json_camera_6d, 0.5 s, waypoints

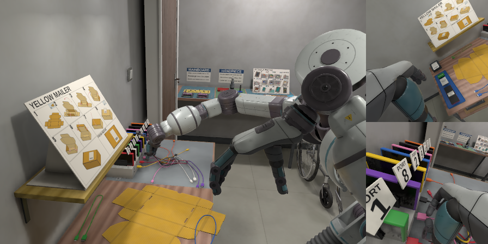R -210 222 1712, -33 89 32, 23 -25 94, 0, tips 22 44 133, 27 72 136, 9 56 78. L 147 139 627, -2 94 35, 100 5 -6, 119, tips 21 14 152, 30 -130 154, 6 -130 154. Base. Camera 825, 2 -94 -35
{"right": {"position": [-0.210, 0.222, 1.712], "rotation": [-0.917, -0.380, 0.124, 0.232, -0.253, 0.939], "gripper": 0.000, "thumb": [0.022, 0.044, 0.133], "index": [0.027, 0.072, 0.136], "middle": [0.009, 0.056, 0.078]}, "left": {"position": [0.147, 0.139, 0.627], "rotation": [0.076, -0.343, 0.936, 0.997, 0.046, -0.064], "gripper": 0.119, "thumb": [0.021, 0.014, 0.152], "index": [0.030, -0.130, 0.154], "middle": [0.006, -0.130, 0.154]}, "base": [0.000, 0.000, 0.000]}

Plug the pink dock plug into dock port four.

{"right": {"position": [-0.227, 0.222, 1.708], "rotation": [-0.918, -0.378, 0.116, 0.223, -0.253, 0.941], "gripper": 0.000, "thumb": [0.028, 0.067, 0.120], "index": [0.032, 0.048, 0.120], "middle": [0.009, 0.055, 0.078]}, "left": {"position": [0.146, 0.140, 0.627], "rotation": [0.076, -0.343, 0.936, 0.997, 0.044, -0.065], "gripper": 0.119, "thumb": [0.021, 0.014, 0.152], "index": [0.030, -0.130, 0.154], "middle": [0.006, -0.130, 0.154]}, "base": [0.000, 0.000, 0.000]}
